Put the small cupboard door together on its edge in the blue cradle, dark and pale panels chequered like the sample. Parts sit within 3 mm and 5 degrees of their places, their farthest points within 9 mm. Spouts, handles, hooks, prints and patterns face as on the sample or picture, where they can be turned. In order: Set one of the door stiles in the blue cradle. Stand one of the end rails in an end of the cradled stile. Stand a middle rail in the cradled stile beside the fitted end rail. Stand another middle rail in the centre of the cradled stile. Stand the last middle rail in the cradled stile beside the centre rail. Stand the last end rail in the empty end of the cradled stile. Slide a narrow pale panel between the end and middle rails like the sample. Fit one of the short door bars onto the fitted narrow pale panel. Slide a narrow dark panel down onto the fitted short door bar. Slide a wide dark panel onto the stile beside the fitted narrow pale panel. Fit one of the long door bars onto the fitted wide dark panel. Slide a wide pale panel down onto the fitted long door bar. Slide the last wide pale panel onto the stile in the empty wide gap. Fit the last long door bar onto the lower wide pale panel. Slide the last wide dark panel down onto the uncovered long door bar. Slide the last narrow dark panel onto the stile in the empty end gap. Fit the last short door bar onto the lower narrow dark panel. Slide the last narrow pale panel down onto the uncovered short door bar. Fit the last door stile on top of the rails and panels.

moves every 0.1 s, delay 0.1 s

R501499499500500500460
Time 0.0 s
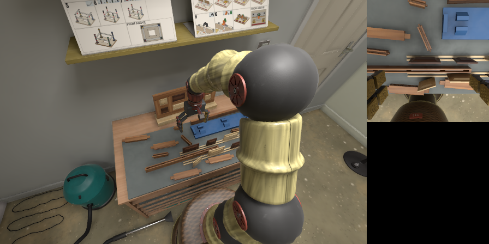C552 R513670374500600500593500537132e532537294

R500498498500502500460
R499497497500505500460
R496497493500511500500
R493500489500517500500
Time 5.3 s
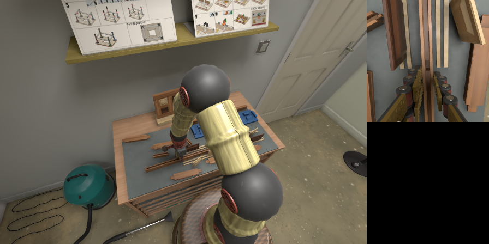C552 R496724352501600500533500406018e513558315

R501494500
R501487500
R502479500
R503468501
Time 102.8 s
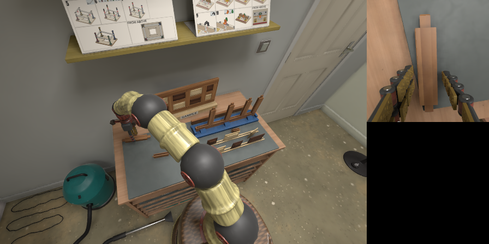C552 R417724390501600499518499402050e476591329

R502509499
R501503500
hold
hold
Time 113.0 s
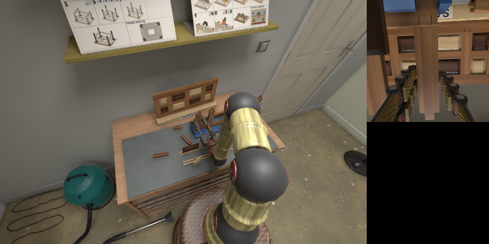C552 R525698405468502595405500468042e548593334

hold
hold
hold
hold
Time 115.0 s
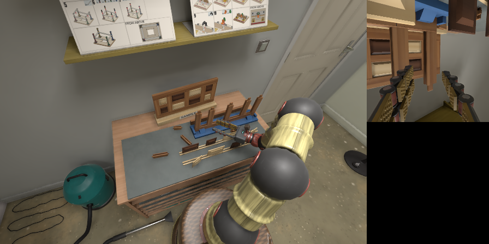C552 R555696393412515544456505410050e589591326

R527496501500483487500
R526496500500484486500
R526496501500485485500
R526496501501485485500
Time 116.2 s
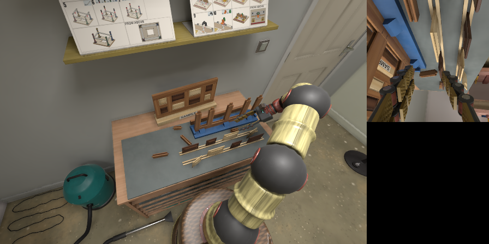C552 R587694395429570497519515403050e588582328

R527499501504491481500
R527499502504491480500
R527501502504491480500
R526502502504492480500
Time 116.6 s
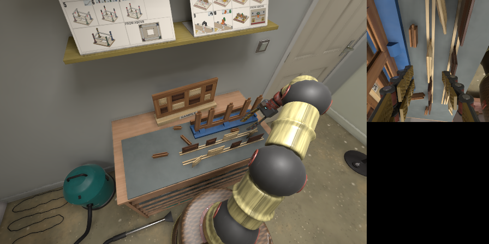C552 R599694397451587494536513407050e584577327

R526505502504492481500
R525506502505492481500
R522510501505493481500
R518511501505494482500
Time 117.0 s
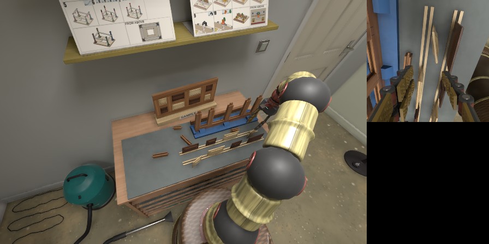C552 R610697398476597495549508413050e580573326

R513511500504494484500
R509510500503495487500
R505508499502497492500
R502505499502498495500
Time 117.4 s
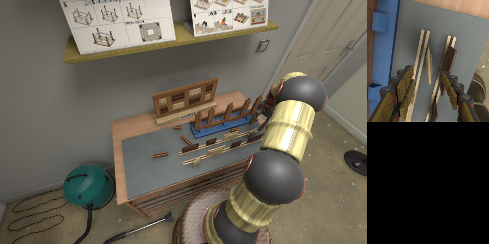C552 R616702399498600499556501417050e576571325

R500502498
hold
hold
hold
hold
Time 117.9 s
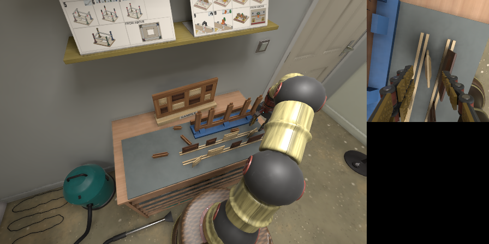C552 R616703399500600500557501418050e575571324

R500498499500500500479
hold
hold
hold
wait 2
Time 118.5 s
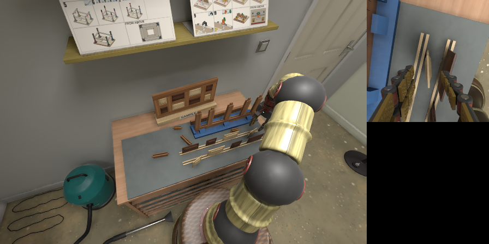C552 R617703399500600500557501418041e575571324

hold
hold
R499499499
R499503498500501500500
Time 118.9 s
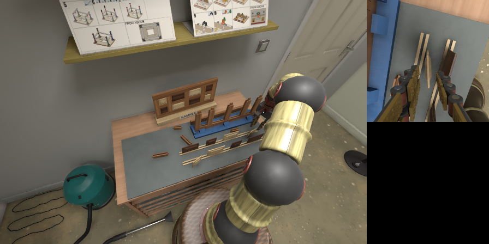C552 R617703399500600500557501418029e575571324

R499508498
R499515498
R499521499
R499524498
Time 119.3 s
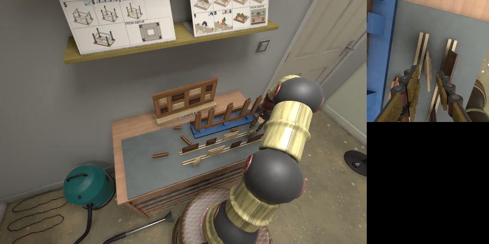C552 R616708399500600500556500417029e576573326

R500523499
R500517498
R499511499
R499504499
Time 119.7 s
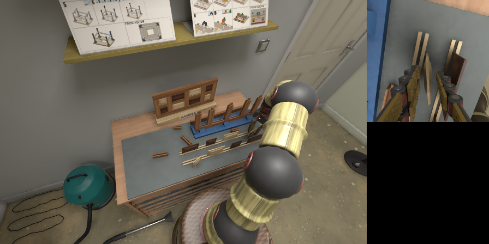C552 R616717398500600500556500417029e578579328

hold
hold
hold
R500498498500501500478
hold
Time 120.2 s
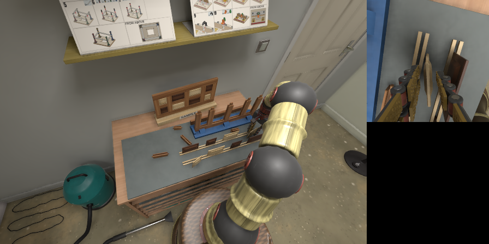C552 R616718398500600500556500417029e578579329

hold
R499498499
hold
hold
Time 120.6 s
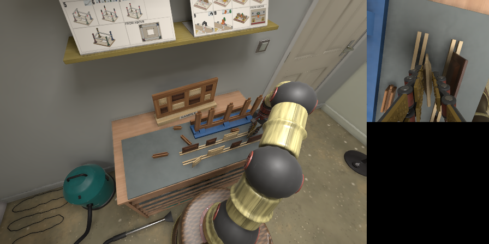C552 R616718398500600500556500417014e578579329

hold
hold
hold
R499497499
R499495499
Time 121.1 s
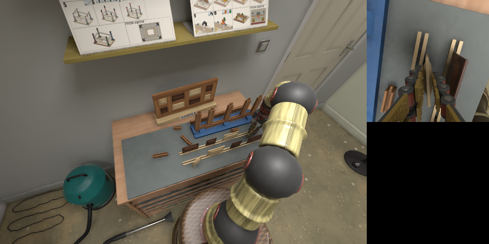C552 R616718398500600500556500417013e578580329

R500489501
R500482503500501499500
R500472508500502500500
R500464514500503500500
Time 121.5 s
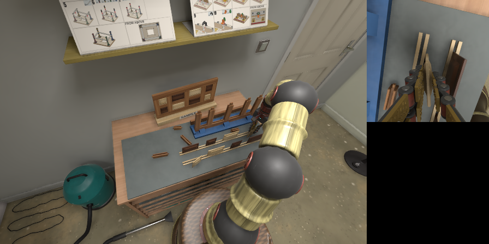C552 R616715399500600500555500417013e577578328

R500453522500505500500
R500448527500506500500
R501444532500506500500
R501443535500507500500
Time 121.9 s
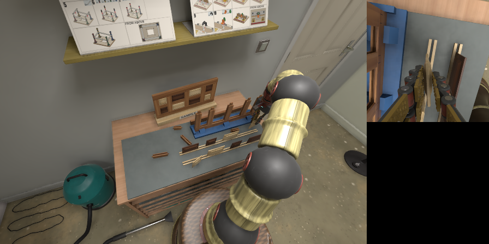C552 R617698408500600500550500413014e575573328

R501443538500507500500
R501445538500507500500
R501450538500507500500
R501456536501506500500
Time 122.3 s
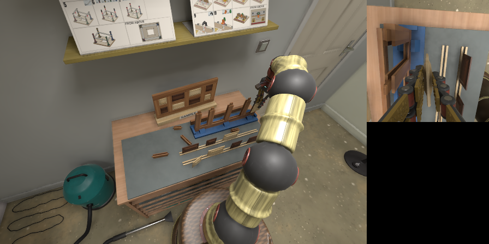C552 R617675424500600500541500409013e574572333

R500465530501505500500
R500474524501504500500
R500485516500503500500
R500492509
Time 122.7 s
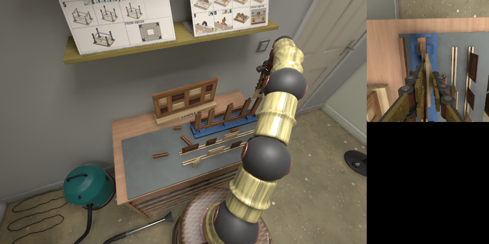C552 R617660437500600500534500406013e575577341

hold
R499497499501500500500
R499498498
hold
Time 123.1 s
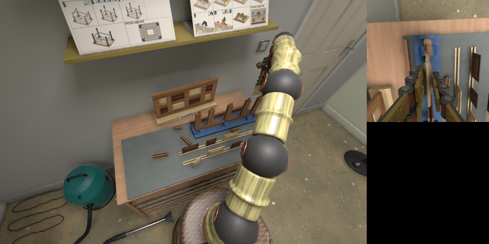C552 R617659440500600500533500406013e575580343

hold
R500501498
R499502498499500500500
R499504497
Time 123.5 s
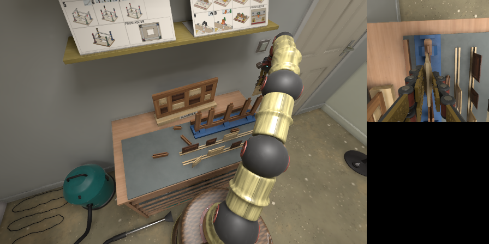C552 R618660440500600500533500406013e576580343

R499505498
R499507498
R499508498
R500510498
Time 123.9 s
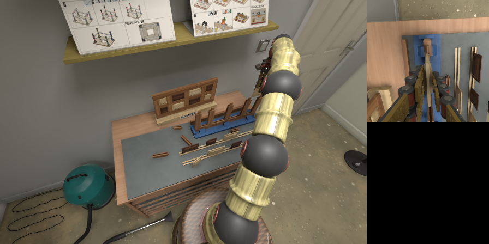C552 R618662440500600499533499406013e576581344

R500511498
R499510498
R499509498
R499504498
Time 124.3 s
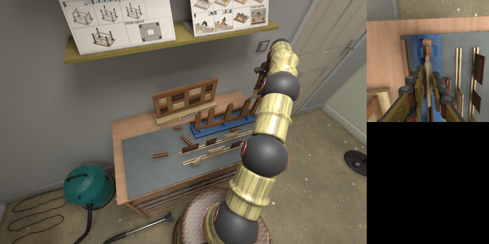C552 R618667440499600499533499406013e576583344

hold
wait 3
R499498498
R499498497
hold
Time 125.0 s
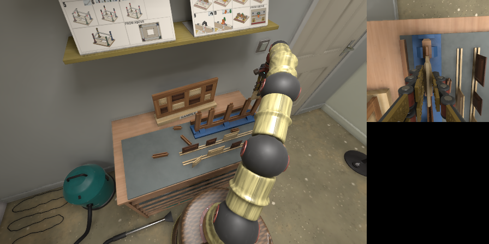C552 R618669440500600499533499406013e576583344

hold
hold
R497503498
R496509498
R496514497
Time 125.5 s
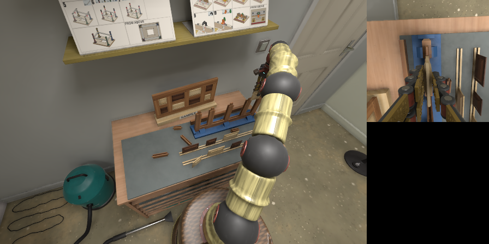C552 R617669439500600499533499406013e576583344

R498514498
R499512498
R499510498
R499512498
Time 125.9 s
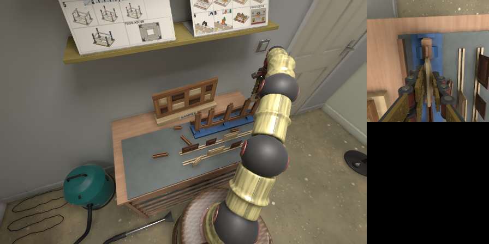C552 R617676439500600499533499406013e576584345

R499518498
R499527498
R499533498
R499536498
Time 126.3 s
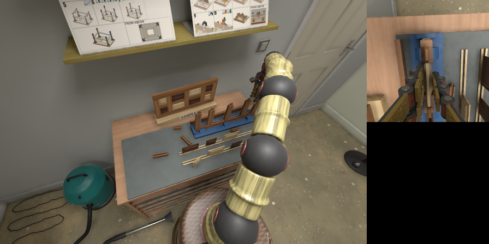C552 R617684439500600499533499406013e576587346

R500535498
R500529498
R500523498
R499515498
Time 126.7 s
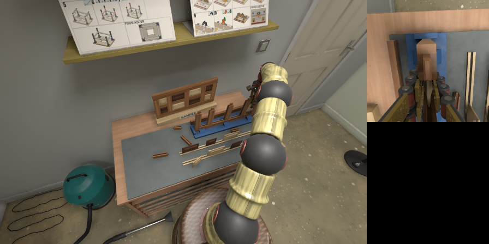C552 R617699439500600499533499405013e577594348

R499509498
R499505498
R500504498
R500504498
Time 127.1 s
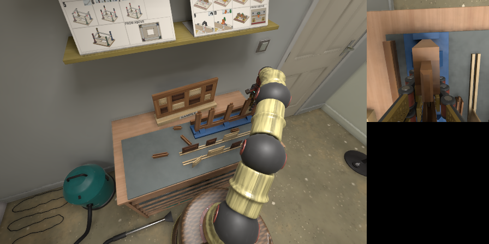C552 R617704439500600499533499405013e578596349

R500504498
R499502498
hold
R499499498
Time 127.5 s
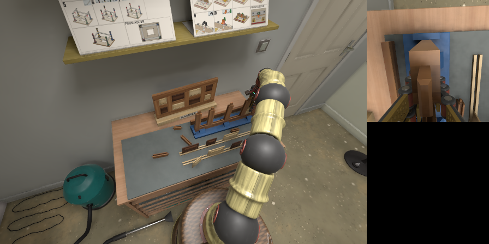C552 R617706439500600499533499405013e578597349

hold
R499499498500500500520
hold
hold
hold
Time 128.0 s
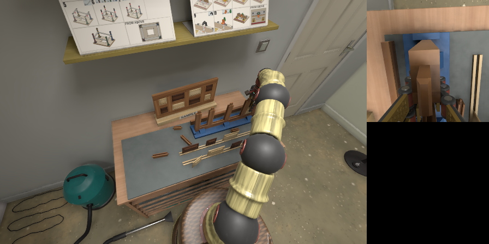C552 R617706439500600499533499405015e578597349

hold
hold
hold
R499493498
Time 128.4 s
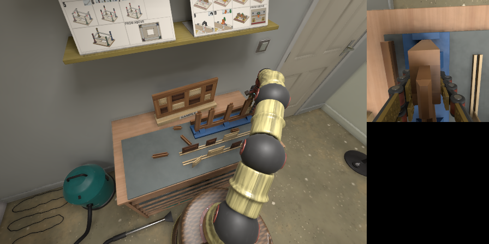C552 R617707439500600499533499405033e578597349

R500486499
R500475499
R499465498
R499453498
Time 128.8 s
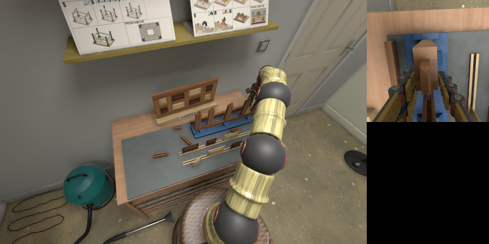C552 R617700439500600499533499405033e578595348

R499443498
R498437498500501500500
R495436496
R490438493499501500500
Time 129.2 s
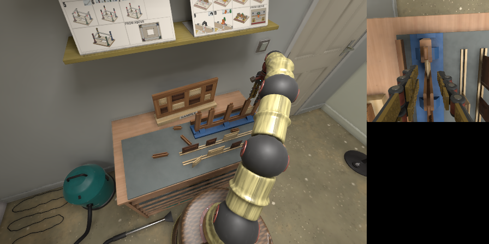C552 R617678439500600500532500405033e576585345

R483442489499502500500
R474450484500502500500
R466458479500502500500
R457471475500502500500
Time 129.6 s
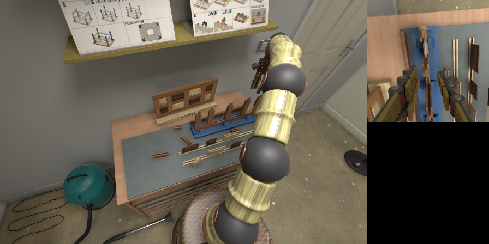C552 R609656434500600500530500405033e571572338

R450483473500502500500
R446496470499502500500
R444503471499503501500
R442509473
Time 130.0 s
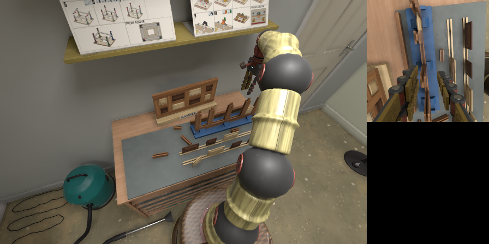C552 R589650424501600500527500404033e560558326

R442512475500502501500
R441513478500502500500
R439512481500502500500
R438512485500502501500
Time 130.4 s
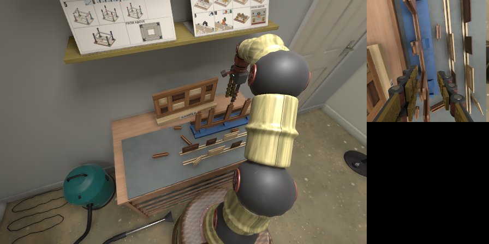C552 R565656414501600500524500403033e550551317

R438513489500503501500
R437513492
R437513496500502501500
R437514498500502501500
